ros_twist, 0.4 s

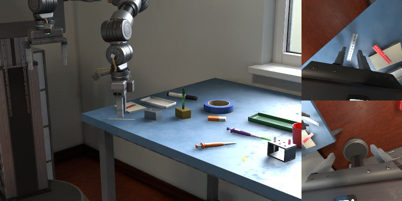R 456 -25 202, 0 0 -100, 0 -100 0, 110. L 598 180 28, 0 0 -100, -76 65 0, 35. Camera 1977 -544 533, -82 50 -29, 53 85 -2

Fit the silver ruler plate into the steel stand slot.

right_twist: {linear: {x: 0.000, y: 0.000, z: 0.000}, angular: {x: 0.00, y: 0.00, z: 0.00}}
right_gripper: {position: 0.110}
left_twist: {linear: {x: 0.001, y: -0.001, z: -0.011}, angular: {x: 0.00, y: 0.00, z: 0.00}}
left_gripper: {position: 0.026}
